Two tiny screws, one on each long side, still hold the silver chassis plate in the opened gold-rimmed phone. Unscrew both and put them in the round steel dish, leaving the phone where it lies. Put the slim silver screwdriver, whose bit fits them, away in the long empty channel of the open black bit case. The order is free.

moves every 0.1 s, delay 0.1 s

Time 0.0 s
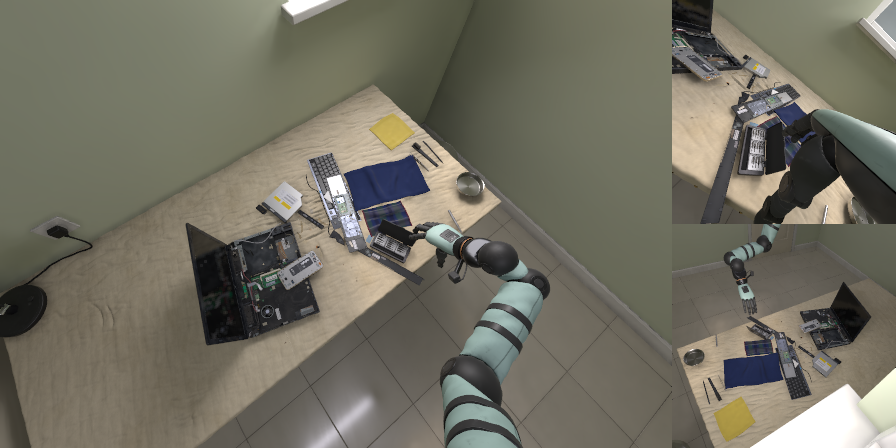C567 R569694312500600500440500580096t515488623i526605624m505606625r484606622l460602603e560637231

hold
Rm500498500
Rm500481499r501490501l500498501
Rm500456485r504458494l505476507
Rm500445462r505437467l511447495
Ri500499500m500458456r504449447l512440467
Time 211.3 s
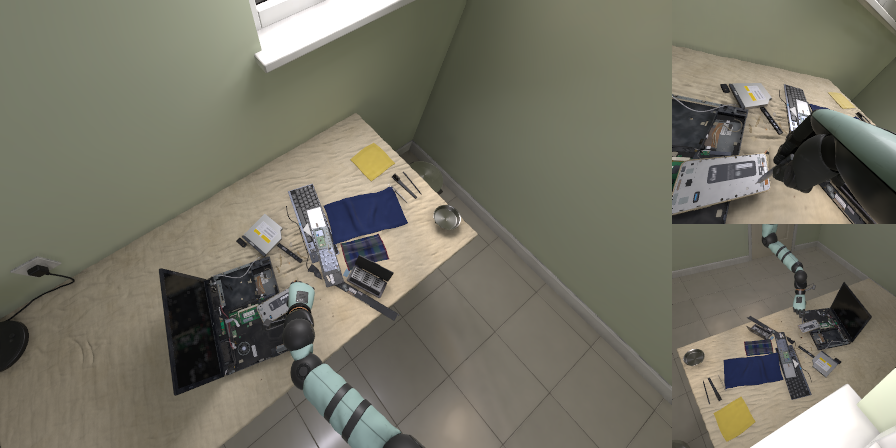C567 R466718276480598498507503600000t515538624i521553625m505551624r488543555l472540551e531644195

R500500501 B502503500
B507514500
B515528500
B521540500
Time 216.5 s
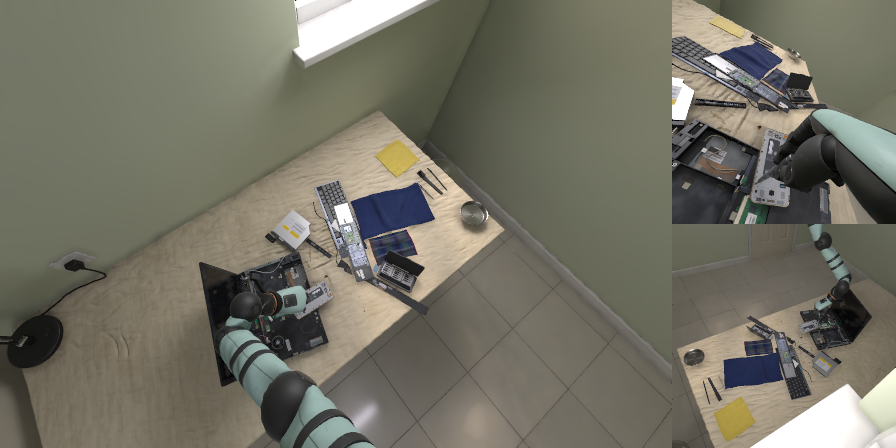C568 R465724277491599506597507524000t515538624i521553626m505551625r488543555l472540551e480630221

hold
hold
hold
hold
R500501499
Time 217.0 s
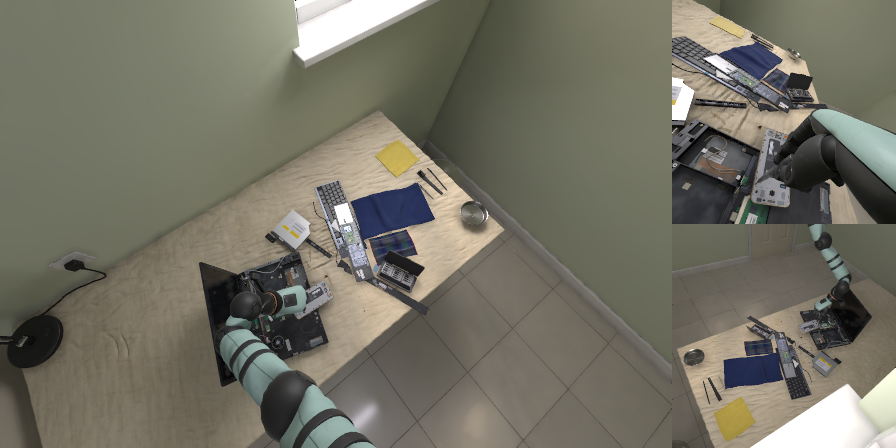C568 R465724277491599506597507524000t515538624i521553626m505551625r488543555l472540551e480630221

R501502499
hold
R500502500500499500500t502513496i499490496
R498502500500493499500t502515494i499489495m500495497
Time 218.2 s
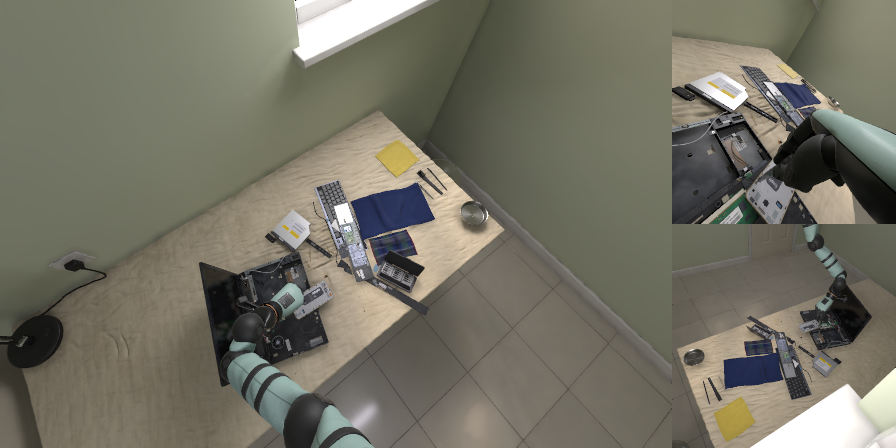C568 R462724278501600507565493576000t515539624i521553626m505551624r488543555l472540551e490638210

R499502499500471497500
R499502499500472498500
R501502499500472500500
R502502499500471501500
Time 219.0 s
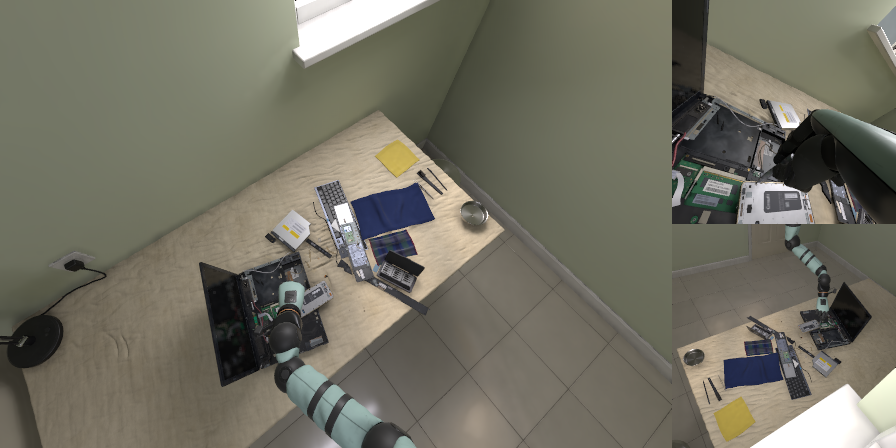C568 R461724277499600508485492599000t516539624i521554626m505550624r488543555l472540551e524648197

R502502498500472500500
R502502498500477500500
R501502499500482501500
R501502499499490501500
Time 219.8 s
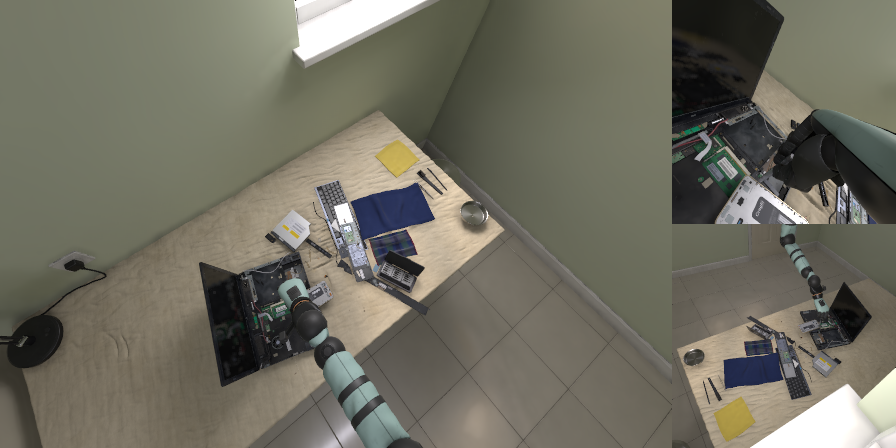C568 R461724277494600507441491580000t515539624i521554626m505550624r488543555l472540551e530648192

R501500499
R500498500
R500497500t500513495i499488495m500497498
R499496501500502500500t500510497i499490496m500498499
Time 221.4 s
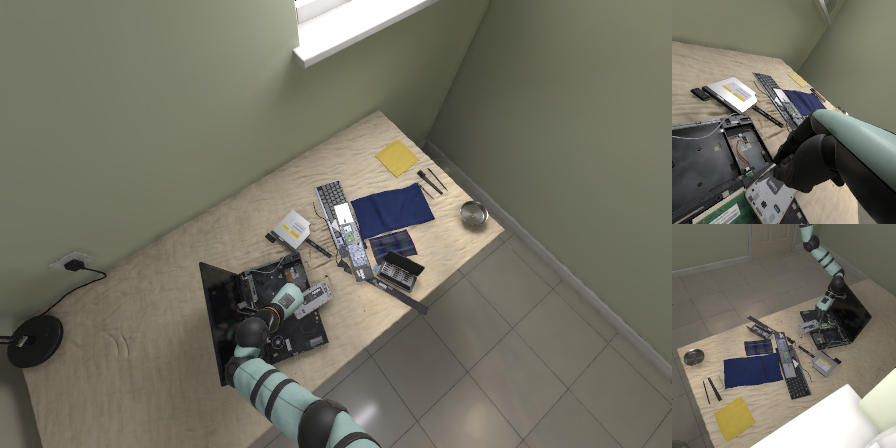C568 R462723277500600508566494575000t514538624i521553626m505551624r488543555l472540551e491639210

R504501500498519503500
hold
R500500499500501500500t501513495i499489495m500496498
Rt501510496i499491496m500497498
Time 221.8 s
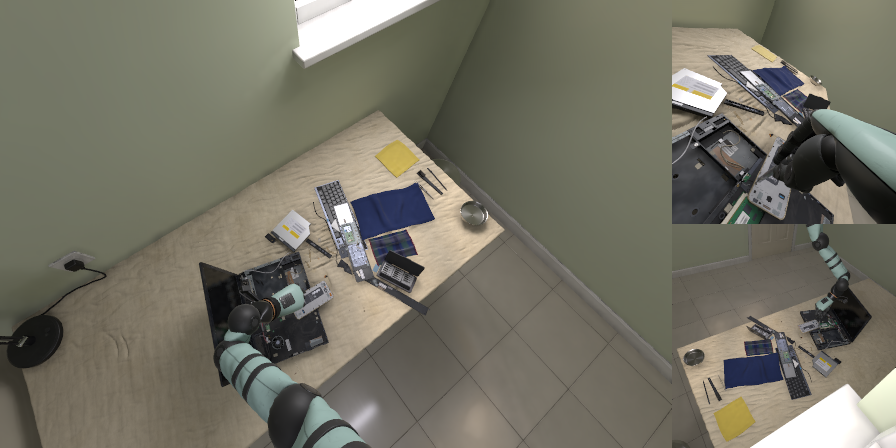C568 R463723277497600507585499552000t514538624i521553626m505551624r488543555l472540551e483633216

hold
Rm500497499
Rt501511497
hold
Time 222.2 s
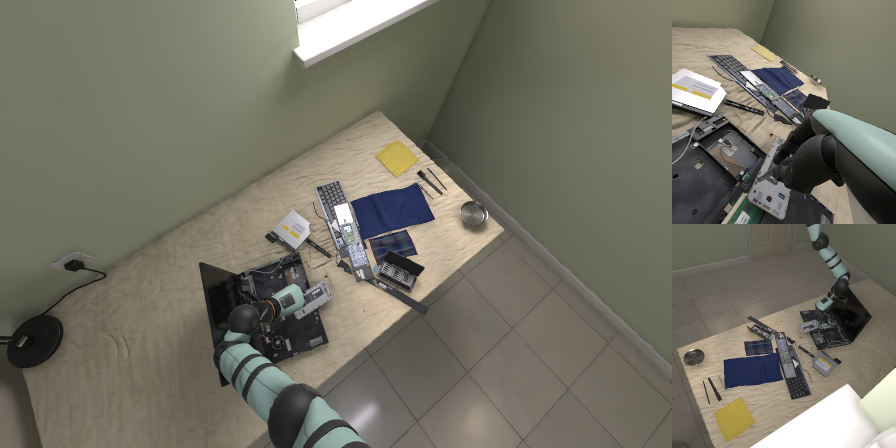C568 R463723277497600507586499552000t515538624i521553625m505551624r488543555l472540551e483633216

hold
hold
R501501499
R502501498
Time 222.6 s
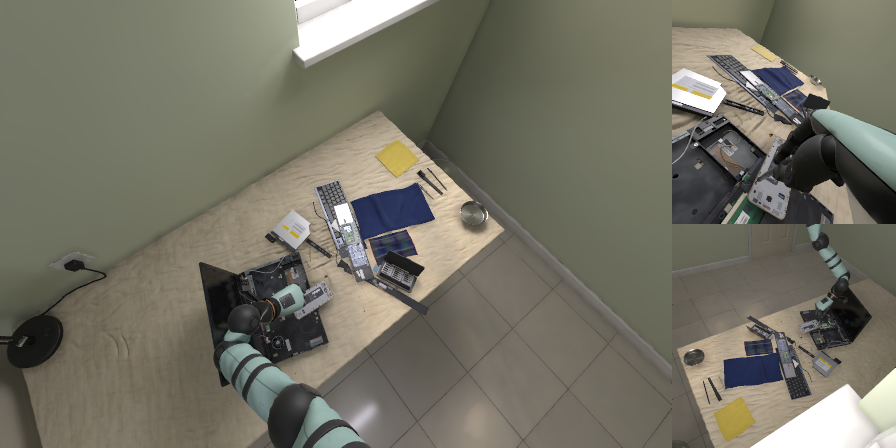C568 R463723277497600507586499552000t514538624i521553625m505551625r488543555l472540551e483633216

hold
hold
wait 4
R499500500
hold
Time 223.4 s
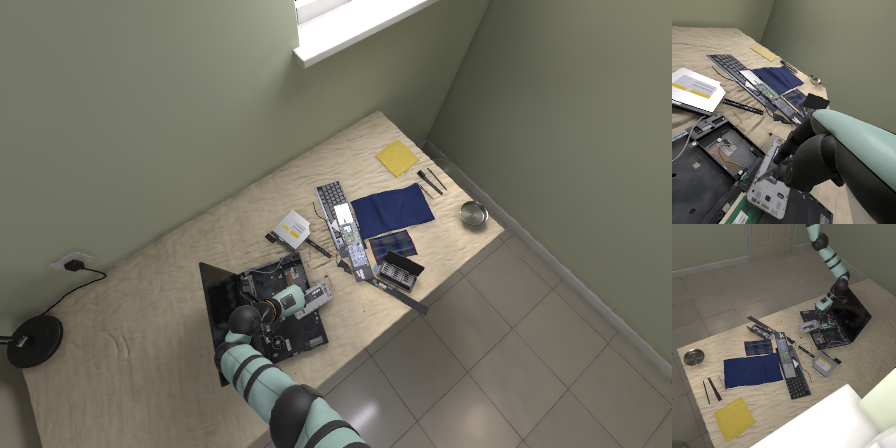C568 R464724277497600507586499552000t514538624i521553625m505551625r488543555l472540551e483634215

R500501500
hold
R500501500
hold
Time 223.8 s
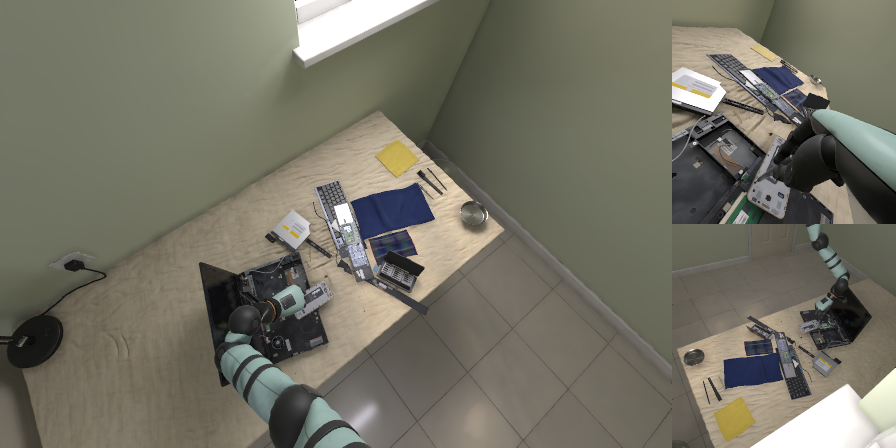C568 R464724277497600507586499552000t514538624i521553625m505551625r488543555l472540551e483633215

hold
hold
hold
hold
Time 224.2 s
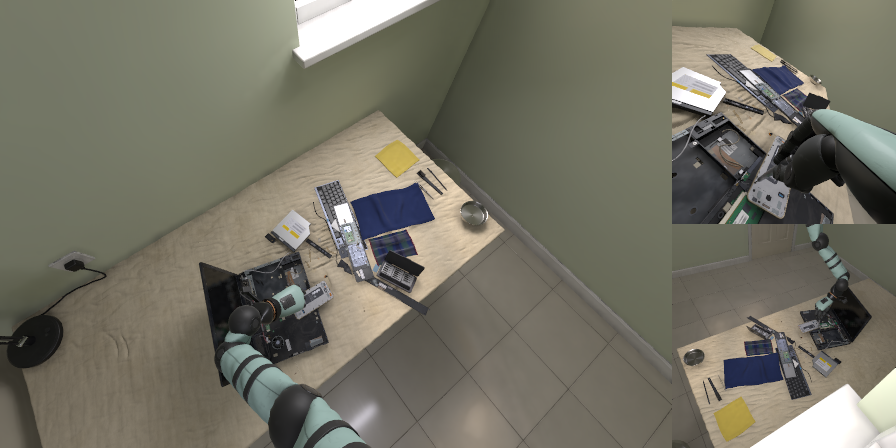C568 R464724277497600507586499552000t514538624i521553625m505551625r488543555l472540551e483633216

hold
R500501499
R501502499
R501502499
R500503499t502513495m500496497
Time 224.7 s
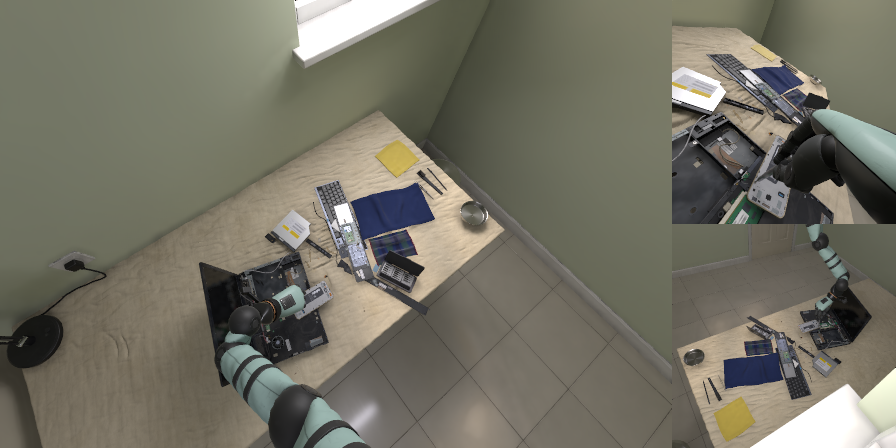C568 R464724277497600507586499552000t514538624i521553625m505551625r488543555l472540551e483633215

Rt502515494i499490496m500495497
Rt502517494i499489496m500494497
R500502500500495498500
R499502500500490497500
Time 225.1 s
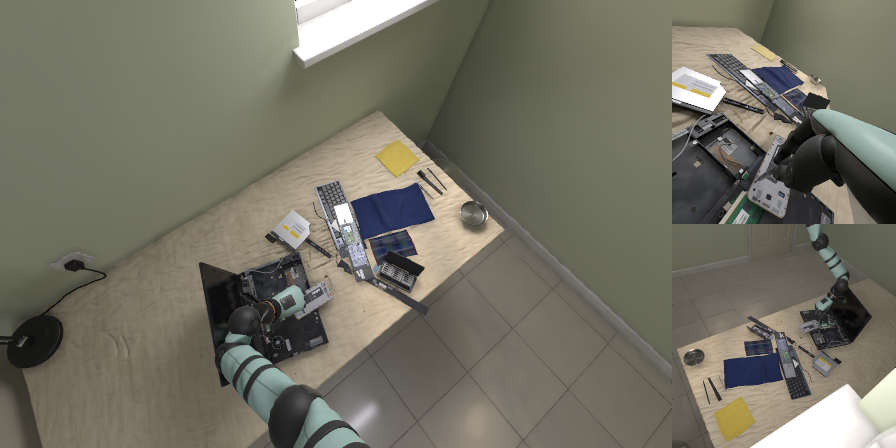C568 R463724277497600507586499552000t515538624i521553625m505551624r488543555l472540551e483633215

R498502499500486497500i499488495
R499502499500482497500
R499502499500481497500
R499502499501480497500
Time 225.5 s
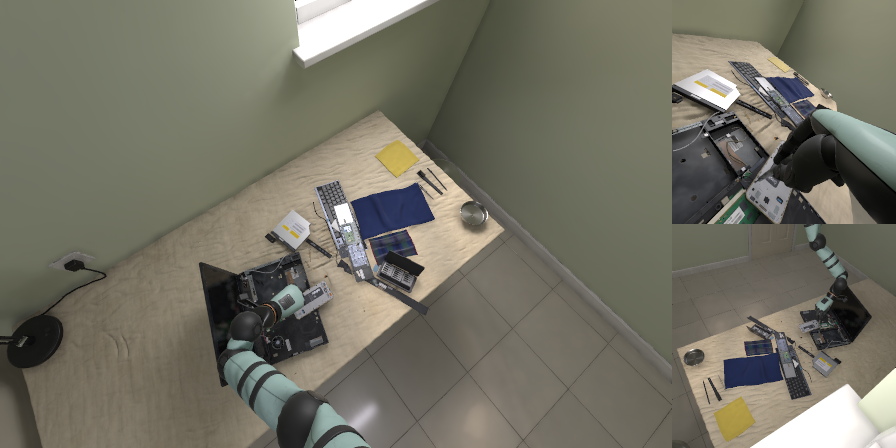C568 R463724277500600507573495568000t515538624i521553626m505550624r488543555l472540551e487637212

R498502499501480497500
R500503499500481497500
R500502500500484498500
R501502499500488499500
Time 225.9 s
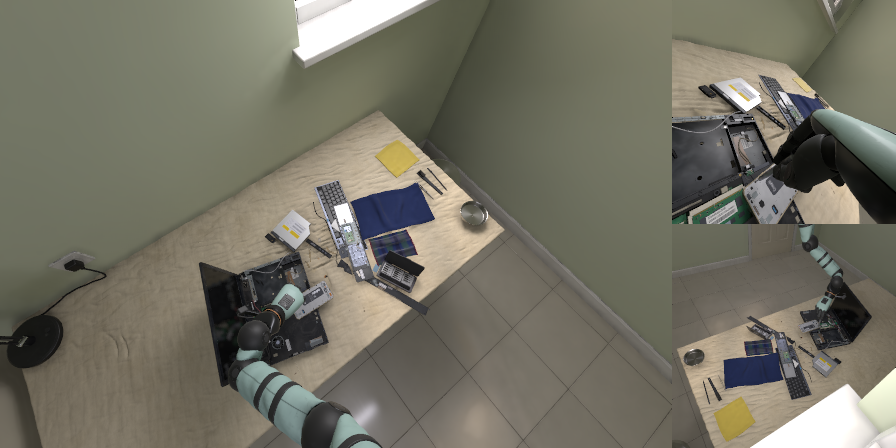C568 R462724277502600508550492586000t515538624i521553626m505550624r488543555l472540551e497641207

R501502499500493500500
hold
hold
hold
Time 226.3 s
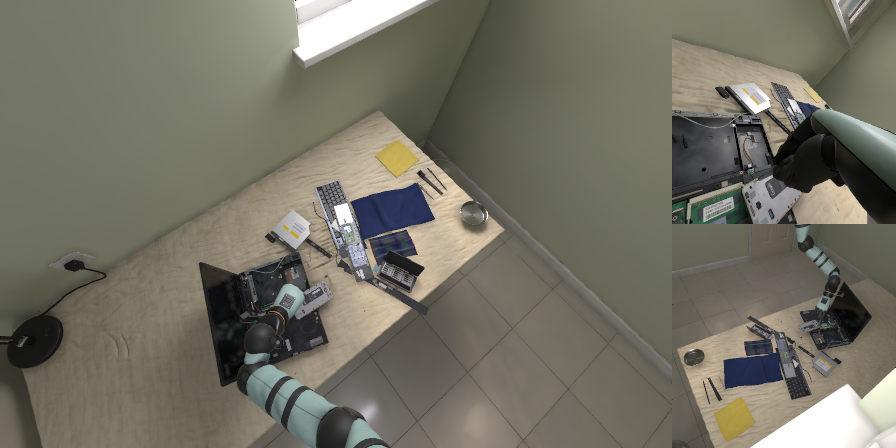C568 R462724277502600509540491591000t515538624i521553626m505550624r488543555l472540551e502643205

hold
R501503499500493500500
R501502499500486499500
R503502499500479499500
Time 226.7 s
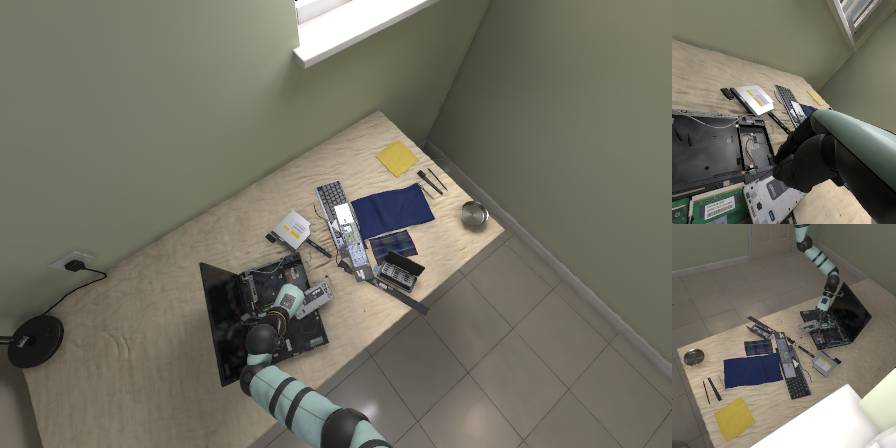C568 R462724277502600509533491594000t515538624i521553626m505550624r488543555l472540551e504644204

R501503500500473500500
R503503500500471500500
R502502499499471500500
R502502499500470500500
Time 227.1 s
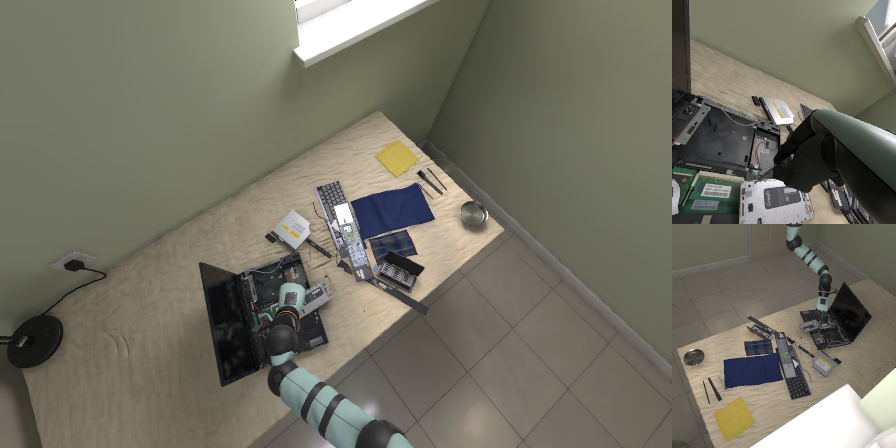C568 R462724277499600509495491599000t515538624i521553626m505550624r488543555l472540551e520647199

R503503499500470500500
R503503499500470501500
R502502499500470501500
R503503499500471500500
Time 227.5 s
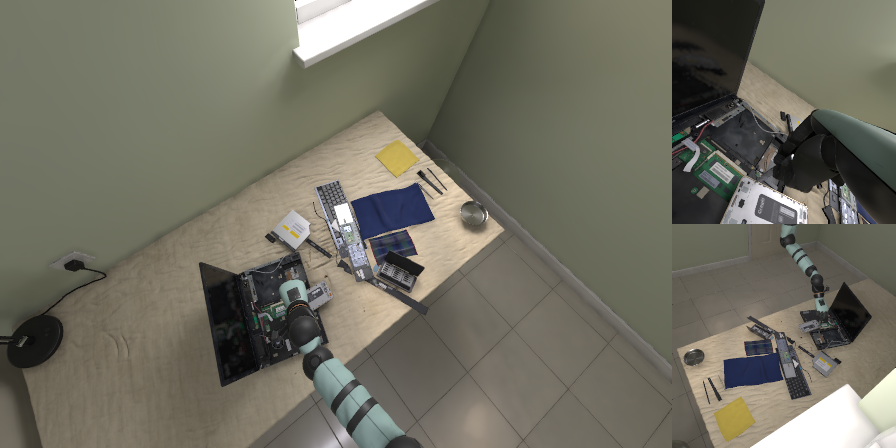C568 R462724277496600508452491587000t515538624i521553626m505550624r488543555l472540551e530648192

R502503499499471501500
R502502499499470501500
R502503500499470500500
R502503500499471500500
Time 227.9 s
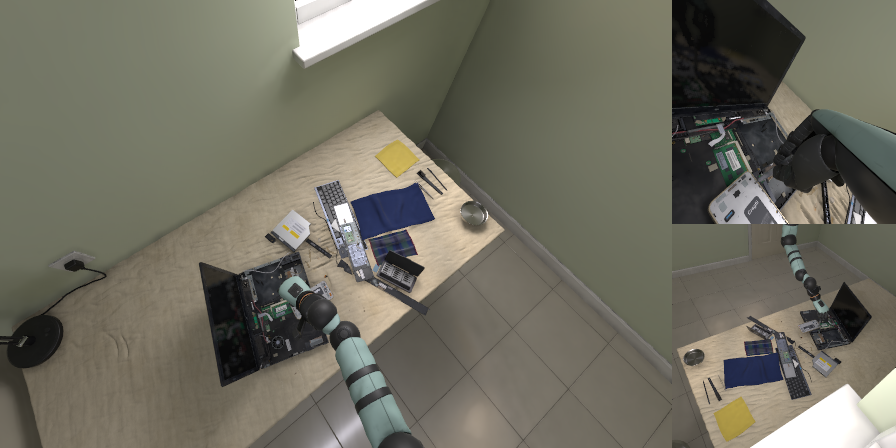C568 R462724277493600505419491558000t515538624i521553626m505550624r488543555l472540551e528648194

R502502500499471500500
R502502500500470500500
R501503500500470500500m500496498
R502503498500470500500
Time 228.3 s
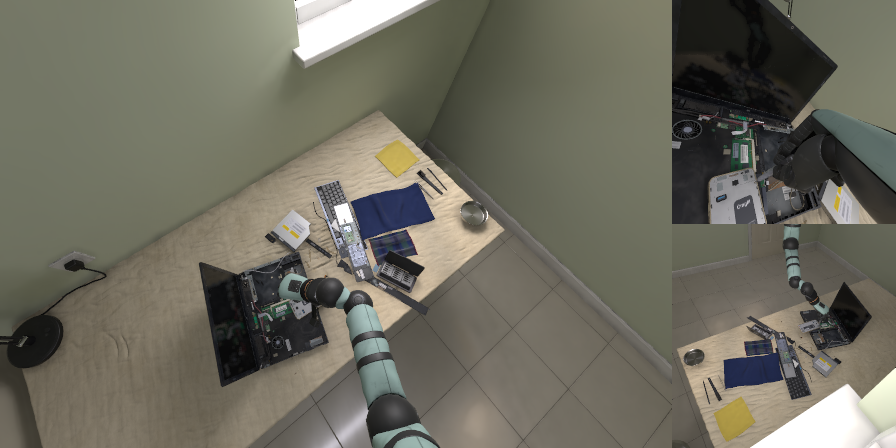C568 R462724278491600503402491517000t515538624i521553626m505550624r488543555l472540551e525646209

R502502498501470500500
R502502497502471500500
R501502496503471499500
R500502495504470498500
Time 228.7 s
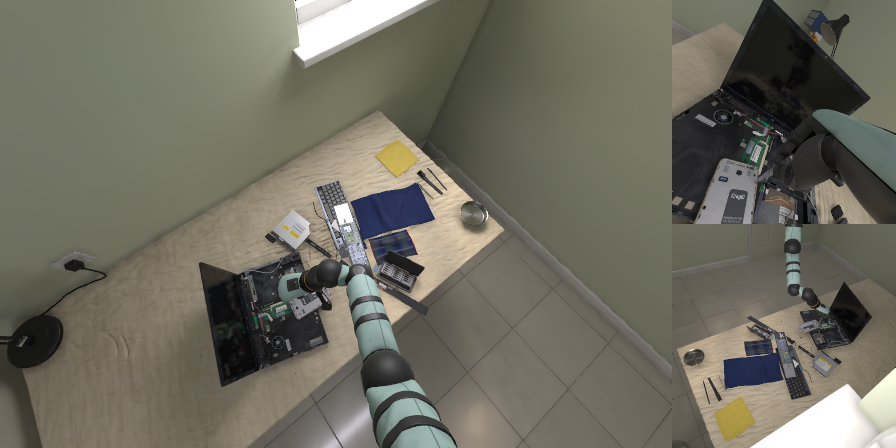C568 R463724277490600502404491474000t515538624i521553626m505550624r488543555l472540551e522641229

R500503495505470498500
R501503494505471497500
R501503493506471497500
R501503493507471497500
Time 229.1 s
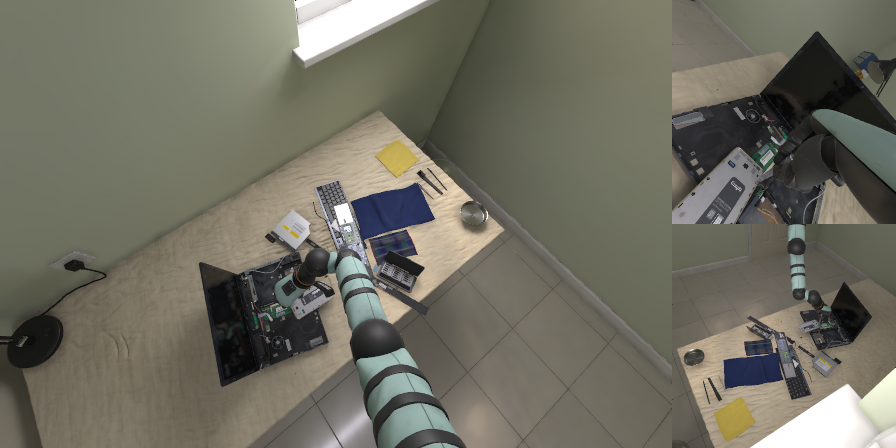C568 R463725275492599507425498434000t515538624i521553626m505550624r488543555l472540551e517634243

R501503493507472496500
R501503494505476496500
R501502496504482497500
R501502499502490498500
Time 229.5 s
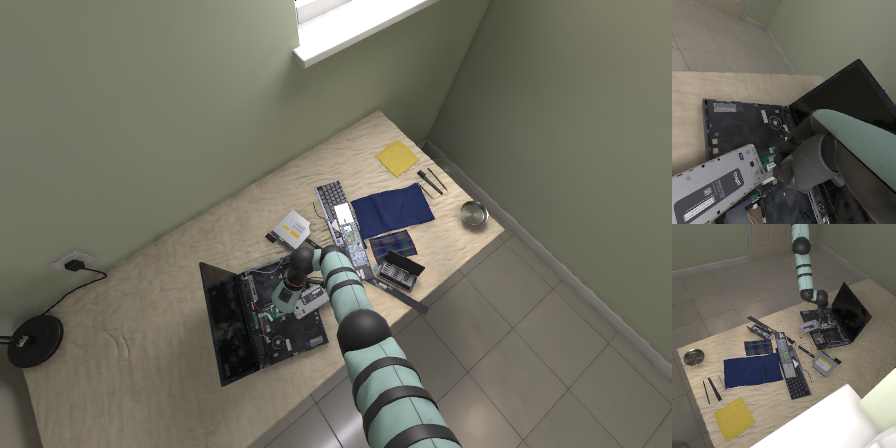C568 R463725273492599513455508411000t515538624i521553626m505550624r488543555l472540551e511630247

hold
R501502500
hold
hold
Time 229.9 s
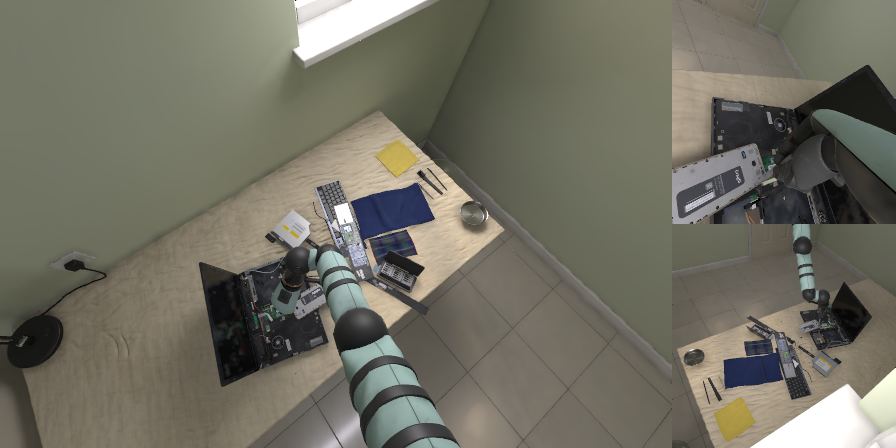C568 R463725273492599514460510409000t515538624i521553626m505550624r488543555l472540551e510629247

hold
hold
R500500500
R500499500
R500497500
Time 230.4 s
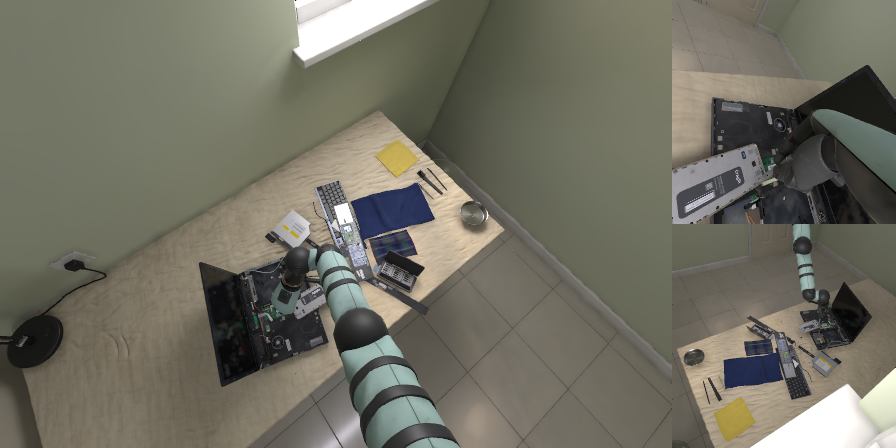C568 R463725273493599514460510409000t515538624i521553626m505550624r488543555l472540551e510629247

R500496500500502500500t500511496i499491496m500498499
R500497502497513502500
R500498504494525503500
R500498508491538504500t500512496i499490496
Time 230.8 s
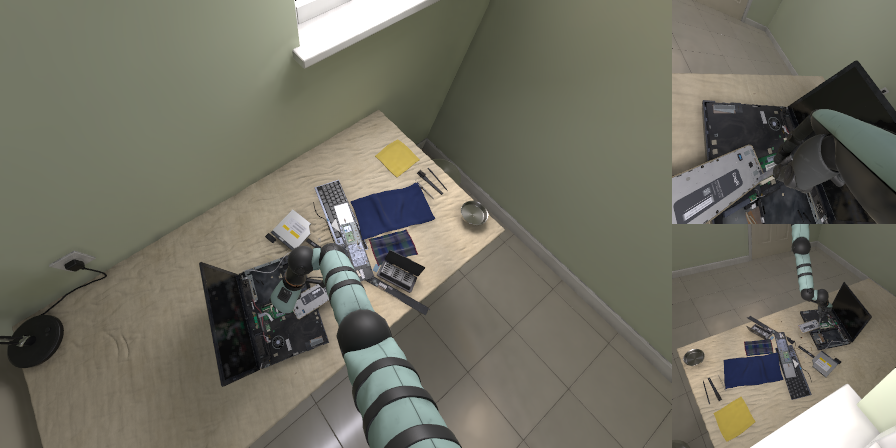C568 R463723273493599512448506415000t515538624i521554625m505551624r488543555l472540551e511630247

R499498509489549505500
R500500508489552505500t501514495i499489496m500496498
R499501505491551504500t501517493i499488495m500495497
R499500504495549502500
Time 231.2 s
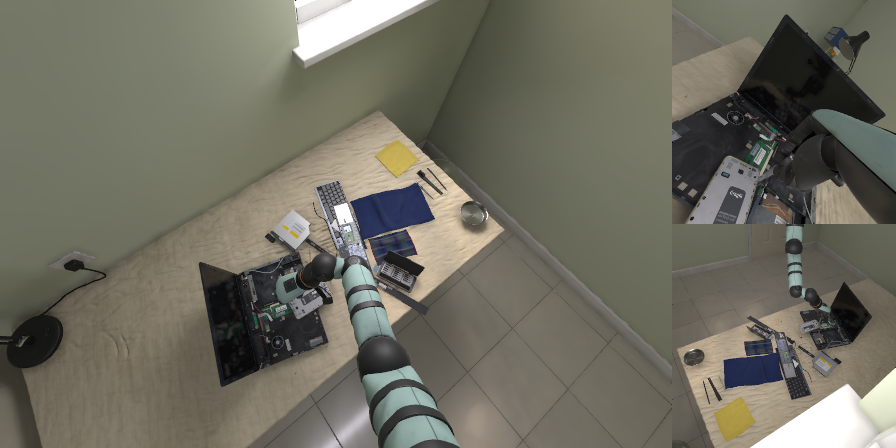C568 R462723276491600501405492471000t514538624i521553626m505551624r488543555l472540551e520638235

R499500502497548500500t501516494
R499500500499544500500
R499499500501539500500
R500499499501535500500
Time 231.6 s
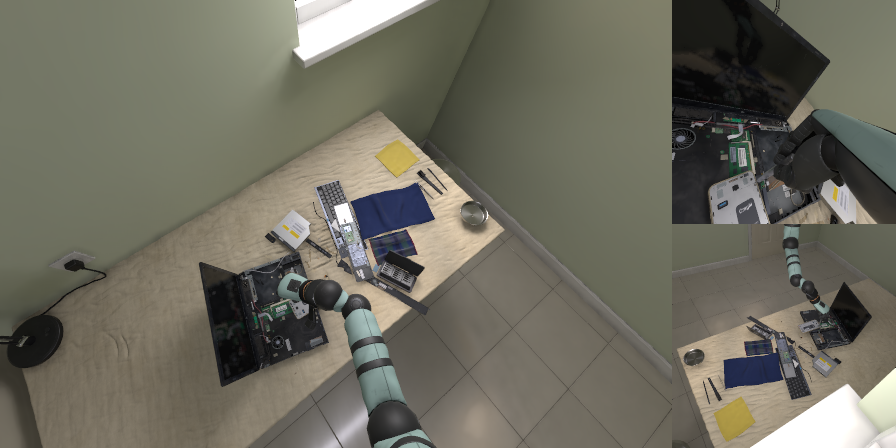C568 R462723277492600502408492539000t514539624i521553625m505551624r488543555l472540551e525647206

R500500500501533500500
R500500500502533500500
R499500499502532499500
R499500499501531499500
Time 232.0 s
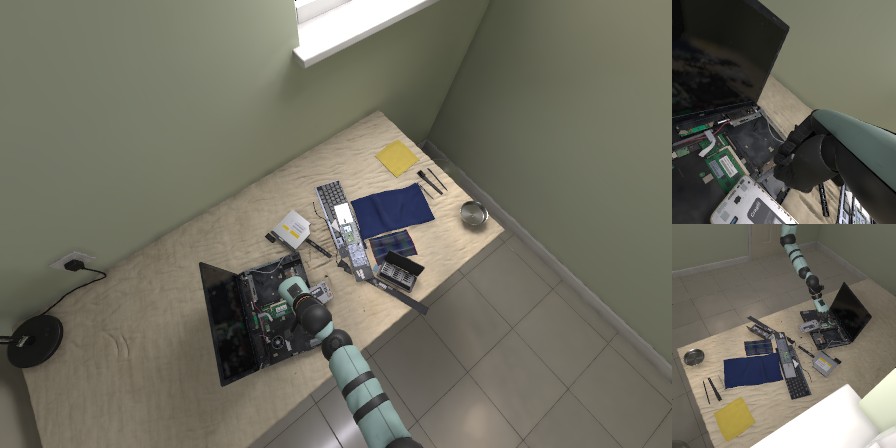C568 R462723277494600506439491578000t514539624i521553625m505551624r488543555l472540551e530648192

R500500500501531499500
R500500500501531499500
R499500499500532499500
R498500500500535499500
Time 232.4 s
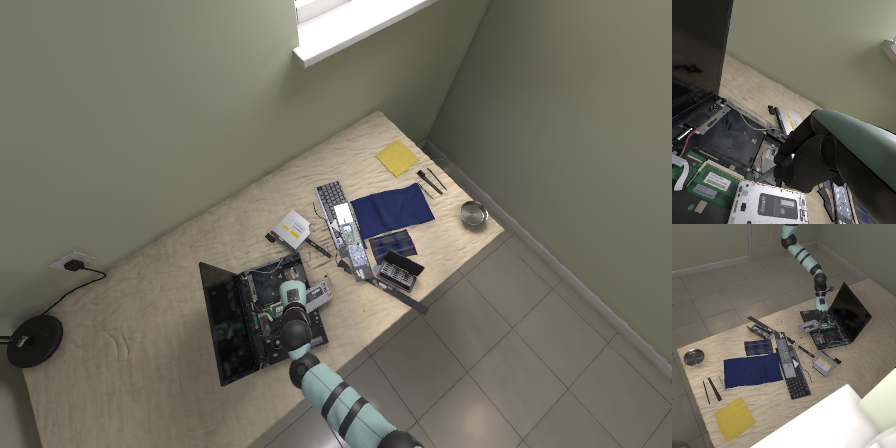C568 R462723278497600508481491598000t514539624i521553625m505551624r488543555l472540551e528648194

R498500500500539499500
R499500499500542500500
R500500498499544502500
R503500499498545503500
